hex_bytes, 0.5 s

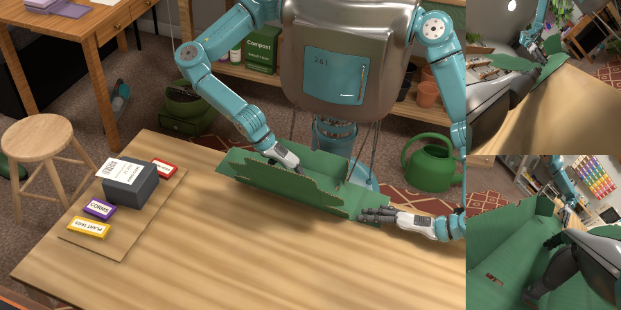R 129 997 953, 2 100 -2, 88 -3 -47, 96, tips 15 -11 123, 21 104 125, 4 106 125. L 396 1050 787, -42 90 14, 85 44 -29, 29, tips 55 -104 74, 27 -143 97, 5 -151 105. Base. Camera 1728, -2 68 73, 100 2 0

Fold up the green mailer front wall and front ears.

80080080080080080019A8008008008008008007F28097FC63F5D79238028077EFB03800800800800800800801804805800800800
